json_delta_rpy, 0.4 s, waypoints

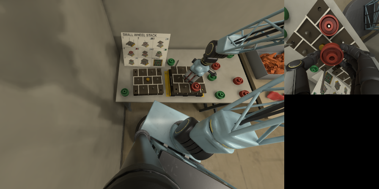R 497 62 205, 2 1 -100, -95 33 -1, 68, tips 0 -46 176, 30 33 178, 0 46 178, -30 36 178. Base. Camera -12 227 868, 29 15 -95, 45 -89 0

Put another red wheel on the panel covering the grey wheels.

{"arm": {"position": {"x": -53.3, "y": -10.0, "z": -22.5}, "rotation": {"roll": -0.2, "pitch": 0.4, "yaw": 0.5}, "grip": 0.35, "thumb": {"thumb_x": 0.0, "thumb_y": 23.3, "thumb_z": -4.8}, "index": {"index_x": 0.0, "index_y": -7.5, "index_z": -1.5}, "middle": {"middle_x": 0.0, "middle_y": -18.9, "middle_z": -3.3}, "ring": {"ring_x": 0.0, "ring_y": -11.2, "ring_z": -2.2}}, "base": {"forward": -0.1, "left": 0.0, "turn_left": 0.0}}
